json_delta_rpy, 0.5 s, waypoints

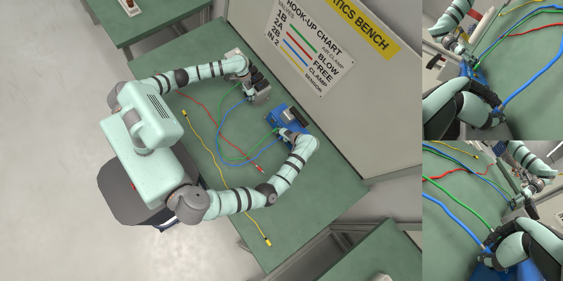R 606 -185 66, 12 6 -99, -5 100 5, 13, tips 17 24 105, 20 50 106, 2 49 106. L 604 79 66, 12 -5 -99, -1 100 -5, 12, tips 13 -26 105, 20 -50 105, 9 -52 106. Base. Camera 58 -301 1183, 21 25 -95, 83 -56 4

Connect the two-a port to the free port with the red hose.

{"right": {"position": {"x": 0.4, "y": 0.0, "z": -0.4}, "rotation": {"roll": -0.1, "pitch": -0.2, "yaw": -0.7}, "grip": 0.33, "thumb": {"thumb_x": -3.3, "thumb_y": -5.7, "thumb_z": -0.7}, "index": {"index_x": 0.0, "index_y": 9.0, "index_z": -0.8}, "middle": {"middle_x": 2.1, "middle_y": 8.9, "middle_z": -0.5}}, "left": {"position": {"x": 0.5, "y": 0.0, "z": -0.6}, "rotation": {"roll": 0.1, "pitch": 0.1, "yaw": -0.3}, "grip": 0.34, "thumb": {"thumb_x": 0.0, "thumb_y": 7.8, "thumb_z": 0.0}, "index": {"index_x": -0.2, "index_y": -9.1, "index_z": 0.0}, "middle": {"middle_x": -2.1, "middle_y": -7.9, "middle_z": -0.6}}, "base": {"forward": 0.5, "left": 0.0, "turn_left": 0.0}}
